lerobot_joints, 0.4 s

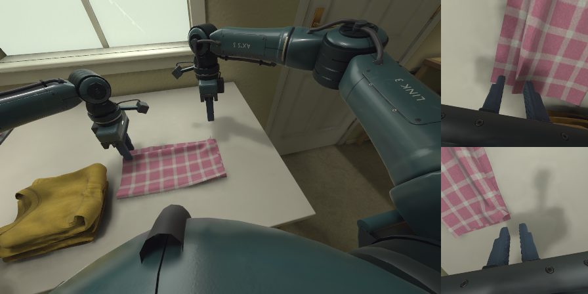R joints 97 16 -101 65 -74 91 -34, 540 -93 889, -14 0 -99, 98 -16 -13, 16. L joints 88 37 -94 91 90 -86 -36, 493 174 835, -4 0 -100, -100 0 4, 30. Torso joints 304. Base. Head -14 48. Camera 105 -19 1230, 64 -16 -75, -24 -97 0
{"right_j1.pos": 97.5, "right_j2.pos": 16.5, "right_j3.pos": -100.6, "right_j4.pos": 64.7, "right_j5.pos": -74.2, "right_j6.pos": 91.0, "right_j7.pos": -33.9, "right_grip.pos": 15, "left_j1.pos": 88.3, "left_j2.pos": 37.4, "left_j3.pos": -94.1, "left_j4.pos": 90.9, "left_j5.pos": 90.3, "left_j6.pos": -86.5, "left_j7.pos": -36.2, "left_grip.pos": 28, "t1.pos": 304.1, "forward.pos": 0.0, "left.pos": 0.0, "turn_left.pos": 0.0, "pan.pos": -13.8, "tilt.pos": 48.5}

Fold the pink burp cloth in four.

{"right_j1.pos": 97.5, "right_j2.pos": 16.5, "right_j3.pos": -100.6, "right_j4.pos": 64.8, "right_j5.pos": -74.2, "right_j6.pos": 91.0, "right_j7.pos": -33.9, "right_grip.pos": 15, "left_j1.pos": 87.2, "left_j2.pos": 38.4, "left_j3.pos": -94.4, "left_j4.pos": 92.8, "left_j5.pos": 88.3, "left_j6.pos": -84.4, "left_j7.pos": -35.1, "left_grip.pos": 28, "t1.pos": 304.1, "forward.pos": 0.0, "left.pos": 0.0, "turn_left.pos": 0.0, "pan.pos": -13.8, "tilt.pos": 48.5}
